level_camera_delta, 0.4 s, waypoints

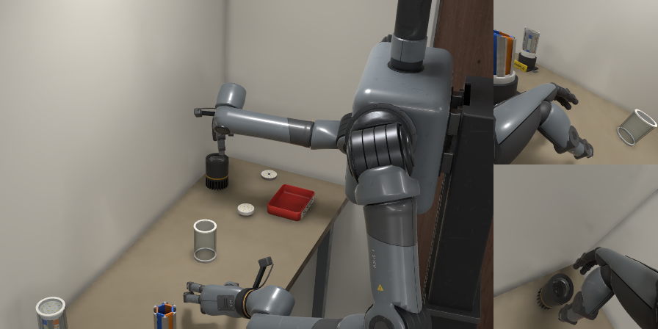R -48 1056 1946, -1 100 0, -11 0 99, 78, tips 17 -1 123, 28 94 125, 6 94 125, -13 40 67. L -51 1131 1388, -16 50 85, 98 1 18, 80, tips 17 1 124, 28 -95 125, 6 -95 125, -13 -40 67. Camera 1198, 1 50 87, 100 -3 0

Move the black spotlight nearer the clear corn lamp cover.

R493553507500500500498t500502500i500498500m500498500r500500500 L500499500500500500500t500500500i500501500m500500500r500500499
